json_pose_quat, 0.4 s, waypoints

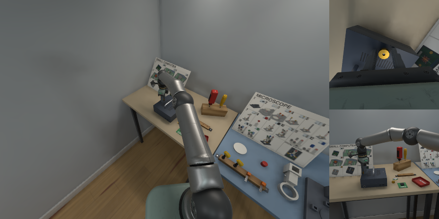R 762 97 91, 0 0 -100, 94 -34 0, 35. Head -5 46. Camera 13 143 740, 69 -6 -72, -8 -100 0
{"arm": {"position": [0.762, 0.097, 0.091], "rotation": [0.000, -0.820, -0.572, -0.002], "gripper": 0.035}, "head": [-0.081, 0.801]}

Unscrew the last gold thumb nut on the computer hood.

{"arm": {"position": [0.761, 0.097, 0.090], "rotation": [0.000, -0.991, -0.131, 0.000]}}
